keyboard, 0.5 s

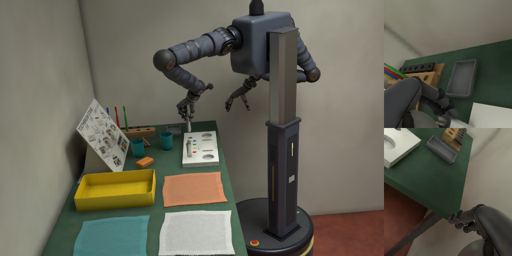R 204 828 2240, 0 100 0, -100 0 7, 96, tips 15 -12 123, 21 106 124, 4 106 125, -13 107 122, -28 104 102. L -76 773 2007, -2 100 2, 67 3 -74, 15, tips 15 -32 125, 24 -60 125, 6 -62 125, -10 -43 56, -22 -41 51. Base. Camera 906, -3 38 92, 100 7 0

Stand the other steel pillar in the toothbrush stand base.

L> d5 f23 s2 x14
